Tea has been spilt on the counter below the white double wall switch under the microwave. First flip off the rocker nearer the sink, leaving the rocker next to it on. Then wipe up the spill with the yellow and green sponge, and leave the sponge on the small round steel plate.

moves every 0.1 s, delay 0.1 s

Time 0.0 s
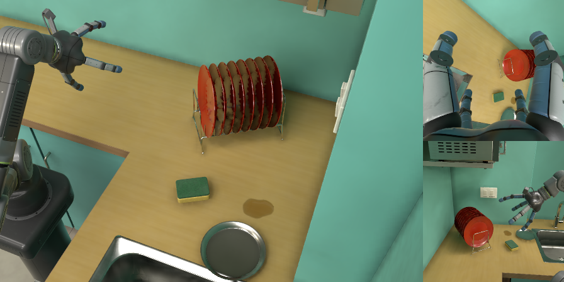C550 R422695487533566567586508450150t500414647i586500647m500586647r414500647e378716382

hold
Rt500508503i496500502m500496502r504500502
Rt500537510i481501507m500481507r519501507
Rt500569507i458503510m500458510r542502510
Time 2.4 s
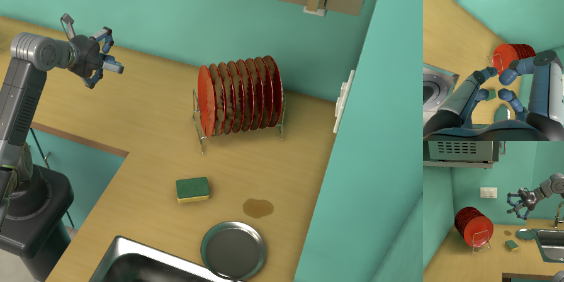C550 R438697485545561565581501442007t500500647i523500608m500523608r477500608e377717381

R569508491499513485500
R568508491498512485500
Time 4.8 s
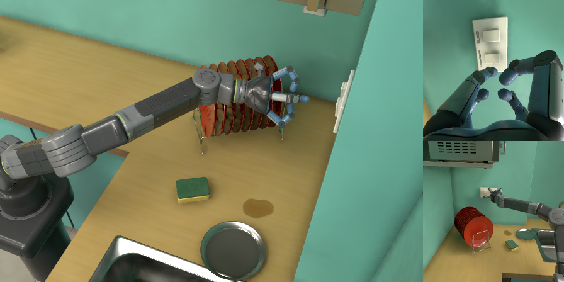C550 R559712465599509492500436423007t500500647i523500608m500523608r477500608e419710421

hold
hold
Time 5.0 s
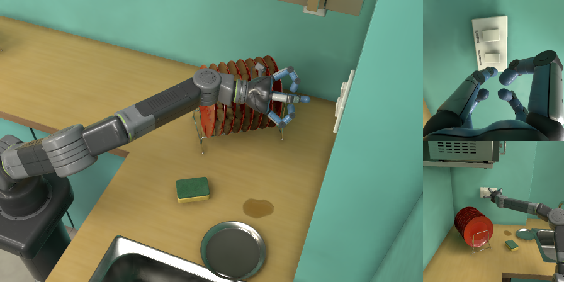C550 R559712464599509491499436423007t500500647i523500608m500523608r477500608e419710421

R508500499
R516500498
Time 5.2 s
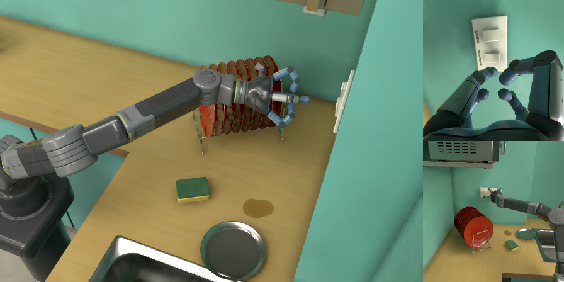C550 R559712464599509491499436423007t500500647i523500608m500523608r477500608e419710421

R527500497
R532500497
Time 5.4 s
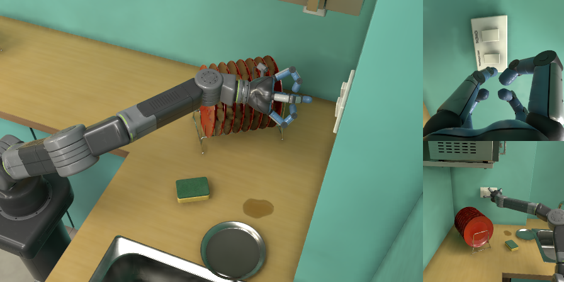C550 R561712464599509491499436423007t500500647i523500608m500523608r477500608e420711422

R532501497
R528501498
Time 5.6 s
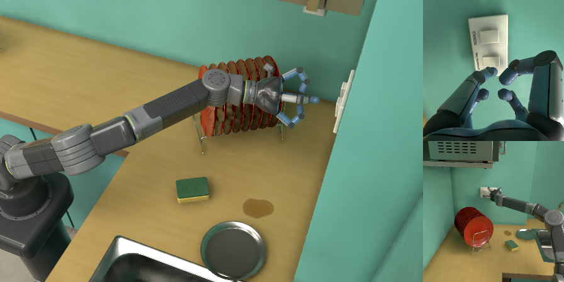C550 R566712464599509491499436423007t500500647i523500608m500523608r477500608e423714425

R522500497
R517500496
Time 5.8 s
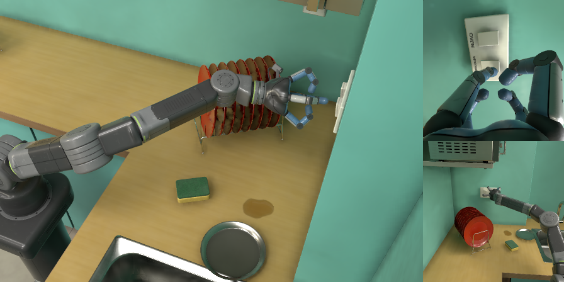C550 R571712463599509491499436423007t500500647i523500608m500523608r477500608e427717429

R512500496
R510500496
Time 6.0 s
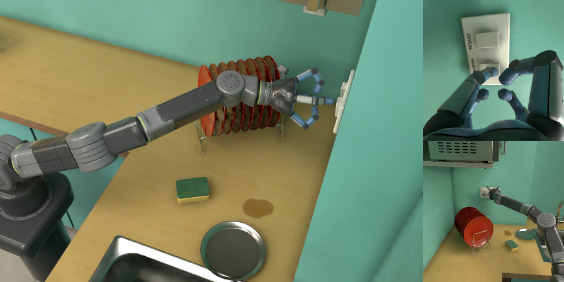C550 R574712463599509491499436423007t500500647i523500608m500523608r477500608e429720432

R507500497
R506500497
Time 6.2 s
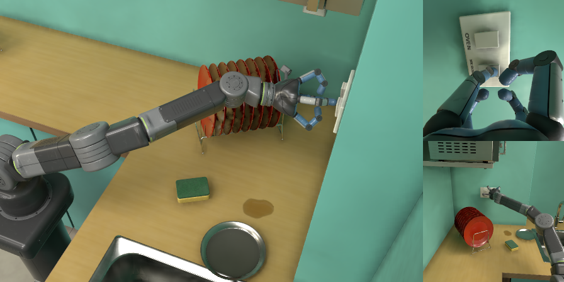C550 R576712462599509492499436423006t500501646i523500608m500523608r477500608e430721433

hold
Rt500497502
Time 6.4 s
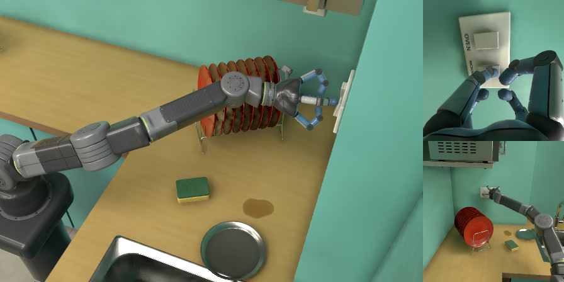C550 R576712462599509492499436423005t500502645i523500608m500523608r477500608e430721434

hold
hold
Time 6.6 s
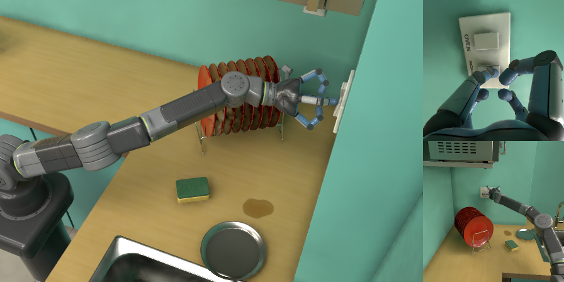C550 R576712462599509492499436423005t500502645i523500608m500523608r477500608e430721434

R498500498t500496503
R491500500t500495503
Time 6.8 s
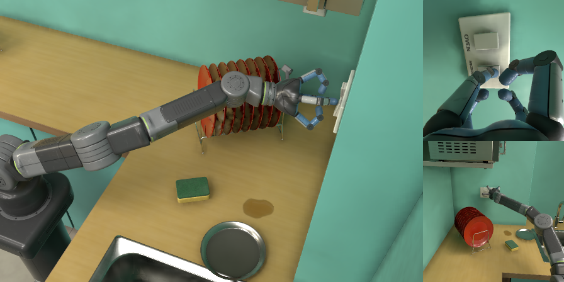C550 R576712462599509492499436423005t500502645i523500608m500523608r477500608e430721434

R480500501
R469499504t500499500
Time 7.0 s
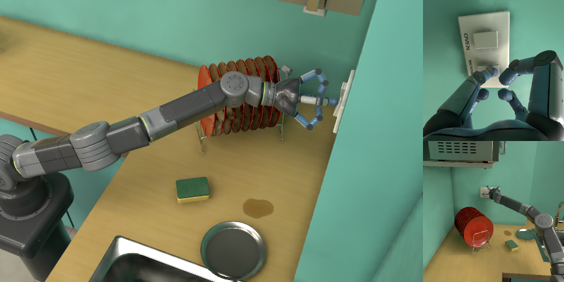C550 R575712462599509491499436423008t500499647i523500608m500523608r477500608e430721433

R461496503t500501499
R458497503t500502499
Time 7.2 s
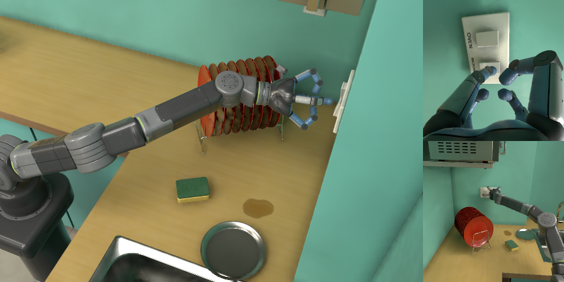C550 R571711463599508491499436423009t500498648i523500608m500523608r477500608e427718429

R461497502
R467498502
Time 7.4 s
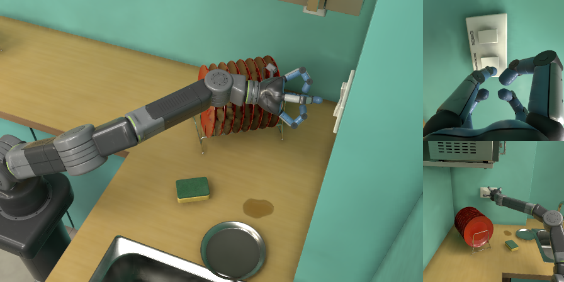C550 R562711463599508491499436423008t500499647i523500608m500523608r477500608e420711422

R479498501
R489499501
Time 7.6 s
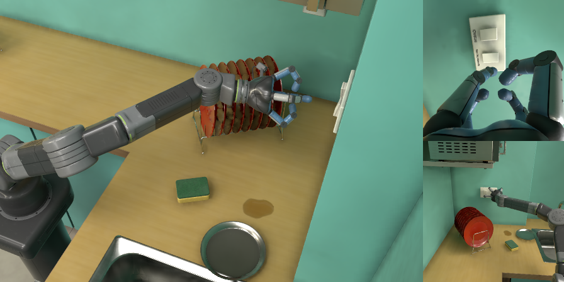C550 R557710464599508491499436423007t500500647i523500608m500523608r477500608e417709420

hold
hold
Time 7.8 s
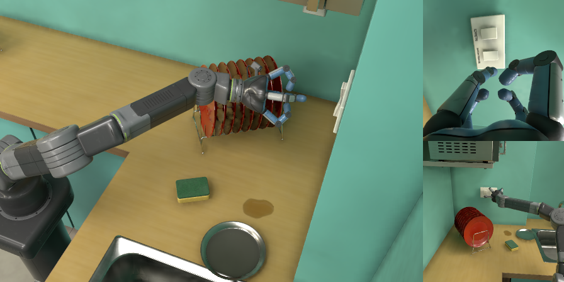C550 R556710464599508491499436423007t500500647i523500608m500523608r477500608e417709419

hold
R500500500t500500499i495500502m500495502r505500502
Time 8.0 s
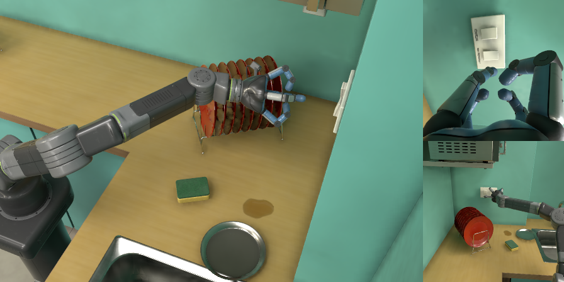C550 R555710464599508491499436423007t500500647i523500608m500523608r477500608e416708419

Rt500489503
Ri499500503m500501504r505500502
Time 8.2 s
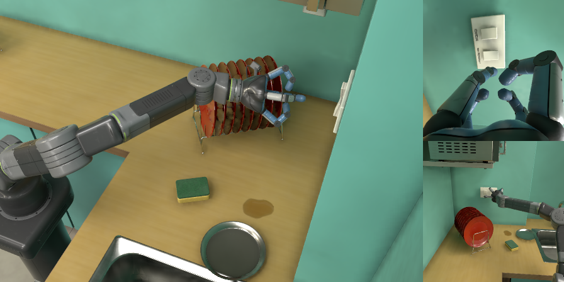C550 R555710464599509491499436423007t500500647i522500609m500522608r477500609e416708419

Rt500489503i502500504m500504505r505500502
Rt500489502i503500505m500504505r505500501
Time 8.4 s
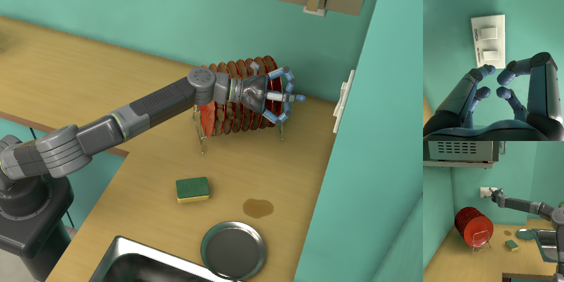C550 R555710464599508491499436423012t500492649i519500611m500519610r481500610e416708419

Rt500489502m500503504r505500501
Rt500489501i501500504m500502504r505500501
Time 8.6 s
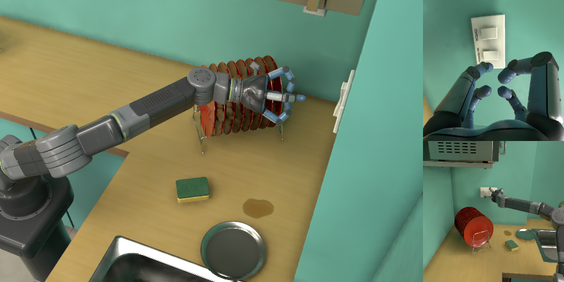C550 R555710464599509491499436423021t500487650i521500613m500523614r484500612e416708419

Rt500489501i501500504m500502504r505500501
Rt500489501i501500504m500501504r505500501
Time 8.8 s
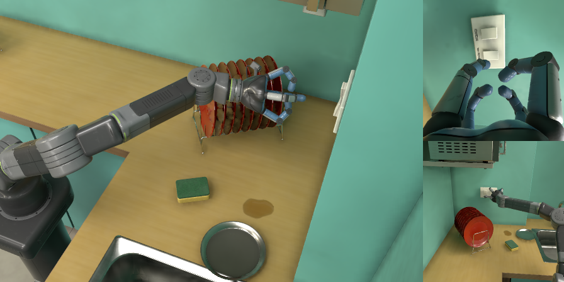C550 R555710464599508491499436423029t500479651i522500616m500524616r486500612e416708419

Rt500489500i501500504m500502504r505500501
Rt500489500i502500504m500502504r506500501
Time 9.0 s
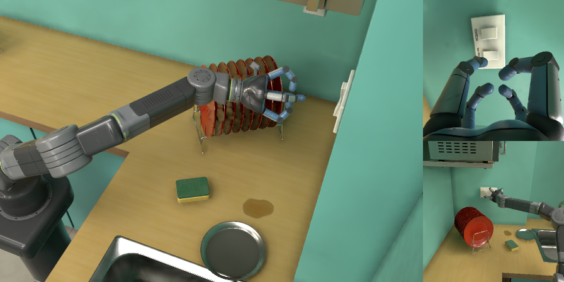C550 R555710464599509491499436423037t500472652i523500618m500525619r489500613e416708419

Rt500489499i502500504m500502504r506500501
Rt500490499i502500504m500502504r506500500
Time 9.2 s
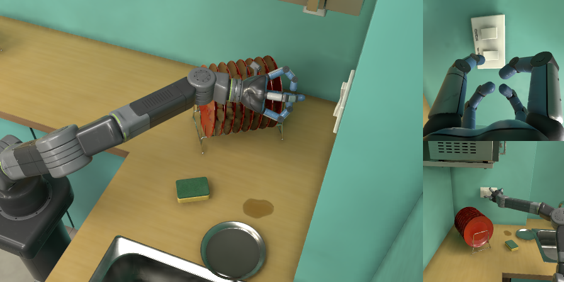C550 R555710464599509491499436423045t500466652i524500621m500526621r492500614e416708419

Rt500490499i502500504m500502504r506500500
R495504498501500502500t500490498i502500504m500502504r506500500
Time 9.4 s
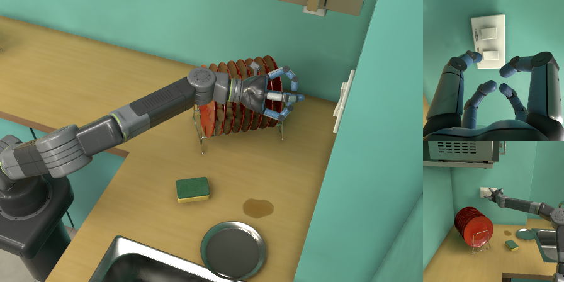C550 R555710464599509491499436423053t500459651i525500623m500527624r496500614e416708419

R485511495504499506500t500490498i502500504m500502504r506500500
R472520491506498511500t500490498i502500504m500502504r506500500
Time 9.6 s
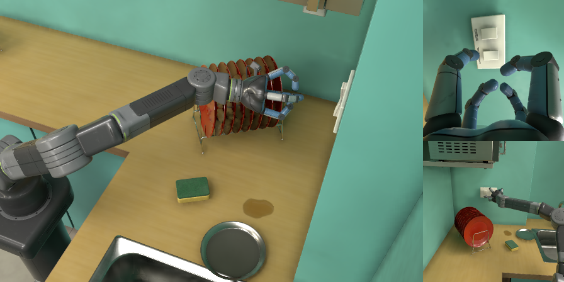C550 R555711464599510491500436423062t500451650i527500626m500529627r500500615e415708418

R460530487509498515500t500492497i503500504m500503503r506500500
R453536485511498518500t500497498i503500504m500503503r506500499
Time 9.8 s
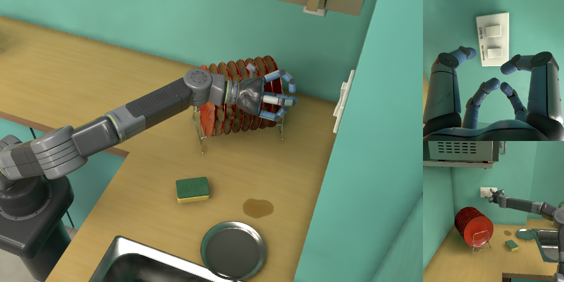C550 R551713463599514493503438421068t500447649i528500628m500530629r503500615e413707417

R449539485512499520500t500502498i503500503m500503503r506500499
R448541486512500521500t500502499i503500503m500503503r506500499
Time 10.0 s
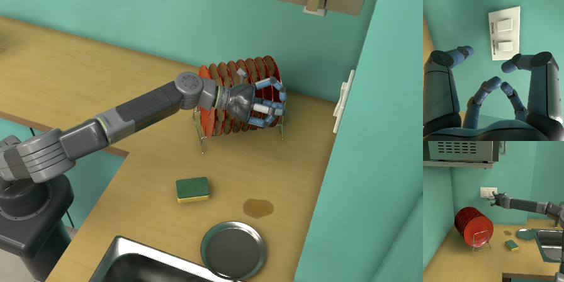C550 R544719460597523495509444418073t500443647i530500631m500532630r506500615e407704412

R447541487512501521500i503500503m500503503r506500499
R447541487511502522500i503500503m500503503r506500499
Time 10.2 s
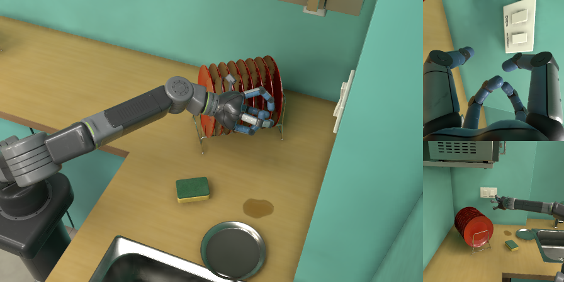C550 R535726458594535497515451414073t500445647i531500633m500533632r510500614e401702408

R447540488511503522500i503500503m500503503
R447540489511503522500i503500503m500503503r503500501
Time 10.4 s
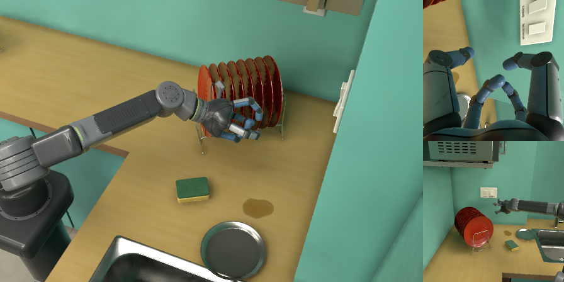C550 R526733456589545499520459411074t500445647i533500635m500535634r513500614e396701404

R447541490511504522500i503500503m500503503r501500503
R447541490511505522500i503500503m500503503
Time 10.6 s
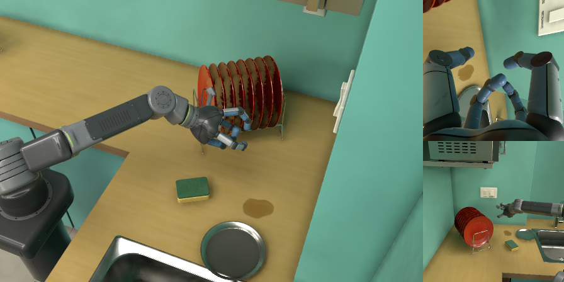C550 R518740454583556501523467408076t500445647i535500636m500537636r515500614e391701401

R447541490510506522500i504500503m500503503r500500504
R447541491509506522500i504500503m500503503r499500504
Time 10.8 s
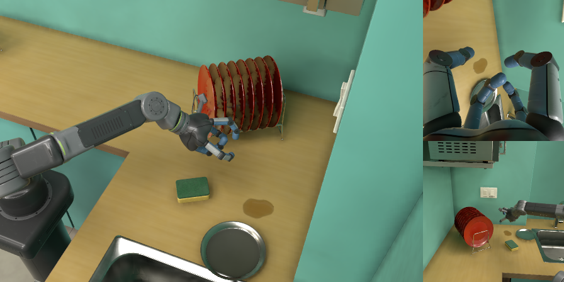C550 R509747453576565502524476406078t500445647i537500638m500539638r515500616e387701397

R447541492509506522500i504500503m500504503r499500504
R449539493508507521500i504500502m500504502r499500504
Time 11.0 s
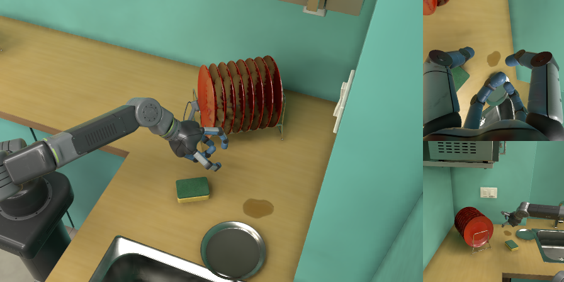C550 R500754451568574504523484404081t500445647i539500640m500541640r515500619e383703395

R452537494507507520500i504500502m500504502
R458532496505506518500i504500502m500504502
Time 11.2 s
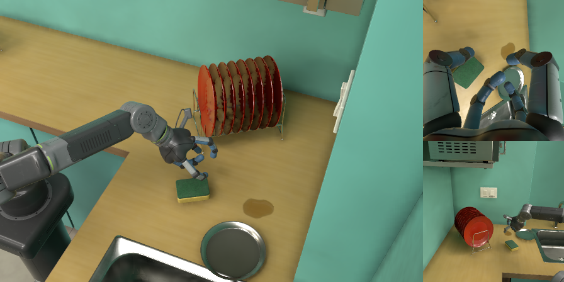C550 R491761450558581505521491403083t500445647i542500642m500544641r514500621e381704392

R466527497504505515500i504500502m500504502
R475519498502503511500i504500502m500504502
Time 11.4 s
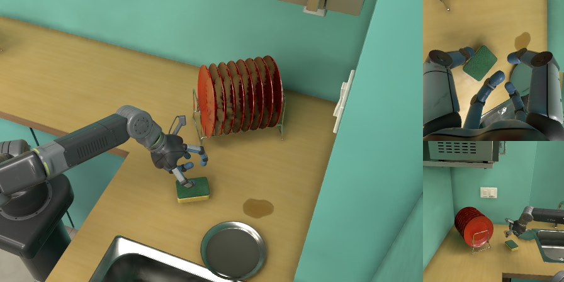C550 R483767449550586506518497402085t500445647i544500643m500546643r514500623e379705390

Ri504500502m500504502
Ri504500502m500504502
